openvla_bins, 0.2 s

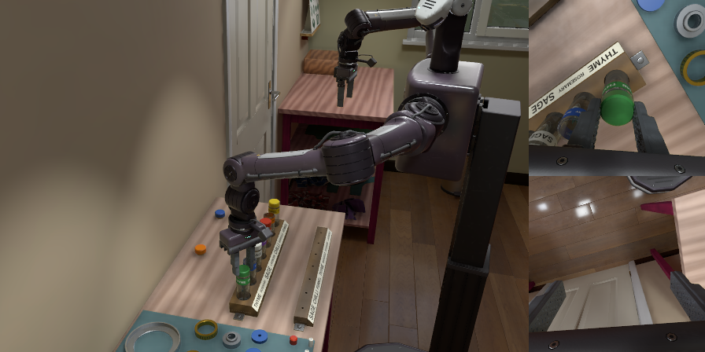R 294 -282 1805, -1 90 45, -41 40 -82, 110. L -56 238 1288, -1 90 44, -80 25 -54, 33. Base. Camera 912, 1 -90 -44

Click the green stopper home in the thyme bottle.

129 128 129 128 128 128 255 129 135 132 128 128 128 0 128 128 128
